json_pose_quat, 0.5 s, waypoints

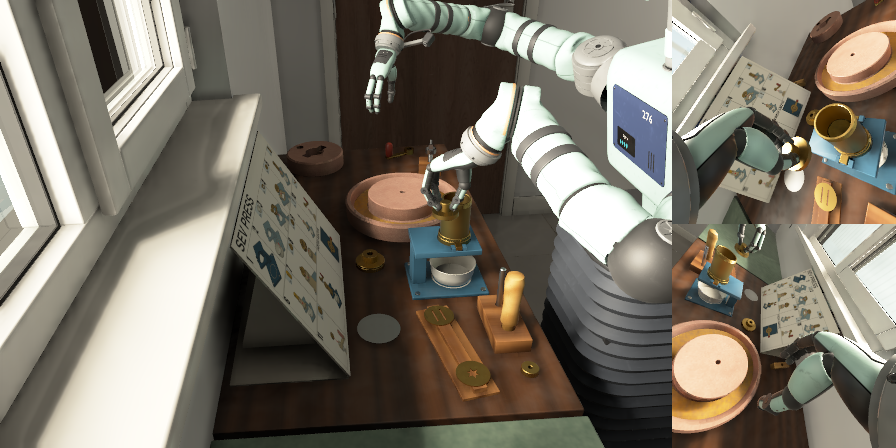R 549 -289 252, 0 0 -100, 57 82 0, 59, tips 12 4 104, 18 75 105, 4 75 106. L 483 103 206, 0 1 -100, -86 52 0, 10, tips 13 -28 104, 18 -52 106, 3 -50 105. Base. Camera 668 903 661, 0 -86 -52, -100 3 -5
{"right": {"position": [0.549, -0.289, 0.252], "rotation": [0.002, -0.299, -0.954, 0.002], "gripper": 0.059, "thumb": [0.012, 0.004, 0.104], "index": [0.018, 0.075, 0.105], "middle": [0.004, 0.075, 0.106]}, "left": {"position": [0.483, 0.103, 0.206], "rotation": [0.001, -0.491, 0.871, 0.003], "gripper": 0.010, "thumb": [0.013, -0.028, 0.104], "index": [0.018, -0.052, 0.106], "middle": [0.003, -0.050, 0.105]}, "base": [0.000, 0.000, 0.000]}

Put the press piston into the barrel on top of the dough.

{"right": {"position": [0.549, -0.290, 0.251], "gripper": 0.060, "thumb": [0.012, 0.003, 0.104], "index": [0.018, 0.076, 0.105], "middle": [0.003, 0.075, 0.106]}, "left": {"position": [0.450, 0.046, 0.223], "rotation": [-0.002, -0.424, 0.906, 0.003], "gripper": 0.000, "thumb": [0.015, -0.044, 0.098], "index": [0.017, -0.040, 0.101], "middle": [0.004, -0.045, 0.103]}, "base": [0.000, 0.001, 0.000]}
